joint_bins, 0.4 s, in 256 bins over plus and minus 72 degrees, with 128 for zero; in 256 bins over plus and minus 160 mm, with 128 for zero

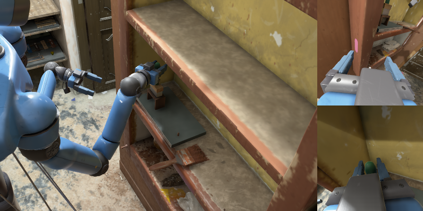R joints -27 26 117 5 -64 -3, 633 90 1376, 84 52 -18, 53 -85 1, 39. L joints 55 -5 119 80 -102 -69, 417 327 1162, 72 -65 -24, -67 -75 0, 94. Torso joints 826. Base. Camera 54 -920 2235, 37 63 -68, 88 -47 4

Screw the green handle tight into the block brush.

149 138 108 206 112 80 106 128 128 128 128 128 128 255 128 128 128 128
